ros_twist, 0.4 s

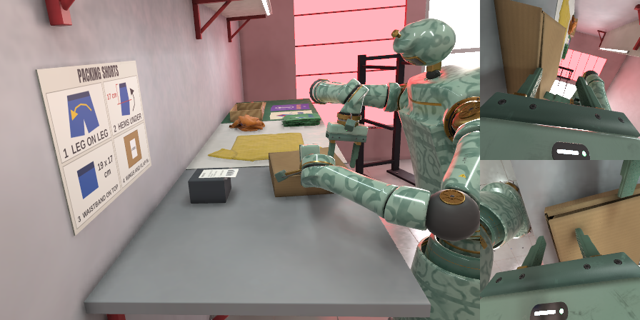R 421 33 82, 15 2 -99, 98 10 15, 58. L 538 90 109, 9 -98 -19, 1 -19 98, 66. Base. Camera 603 1116 435, 11 -95 -29, -99 -10 -7

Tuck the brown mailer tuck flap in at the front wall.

right_twist: {linear: {x: 0.000, y: 0.000, z: -0.009}, angular: {x: 0.00, y: 0.08, z: 0.00}}
right_gripper: {position: 0.058}
left_twist: {linear: {x: 0.000, y: 0.000, z: 0.000}, angular: {x: 0.00, y: 0.00, z: 0.00}}
left_gripper: {position: 0.068}
cmd_vel: {linear: {x: 0.000, y: 0.000}, angular: {z: 0.000}}
